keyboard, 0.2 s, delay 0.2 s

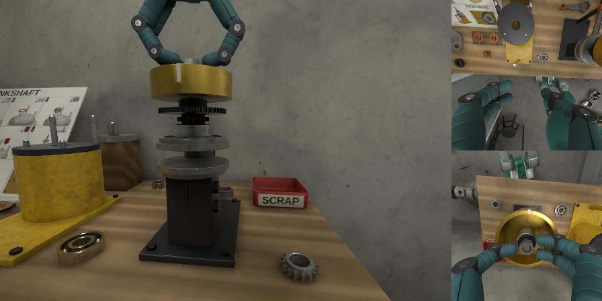R -43 -69 268, 0 100 1, -100 0 -1, 25, tips 0 -22 130, 12 20 130, -12 20 131. L -279 -142 211, 0 100 0, 99 0 -12, 45, tips 0 32 145, 12 -31 146, -12 -31 146. Base. Head -5 8. Camera 170, 0 14 99, 100 0 0

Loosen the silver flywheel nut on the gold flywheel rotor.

R> x5 thumb 0 4 0 index 0 -4 0 middle 0 -5 0
